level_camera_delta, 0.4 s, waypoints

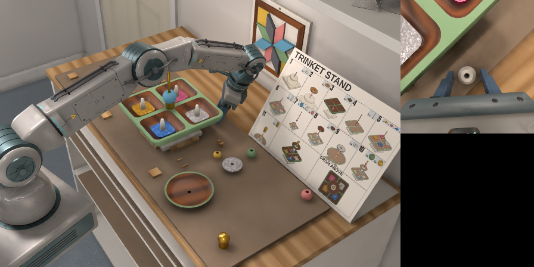R 58 963 1227, -40 92 4, 10 0 100, 53. Base. Camera 995, 0 65 76, 100 0 0

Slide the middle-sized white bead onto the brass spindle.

R500500500501500500470 B500500500
